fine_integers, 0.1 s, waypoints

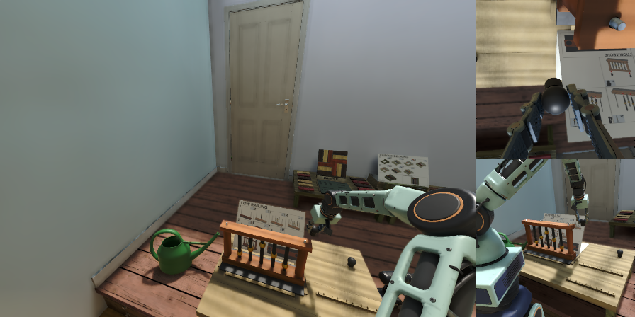R 592 -328 460, 40 -7 -91, 15 99 -1, 37. Base. Camera 13 124 1066, 93 -11 -34, -12 -99 0
59235,-32833,45954,2028,27135,-581,3726,0,0,0

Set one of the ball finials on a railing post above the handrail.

57712,-28628,49954,1569,27271,-481,0,14,-1,0
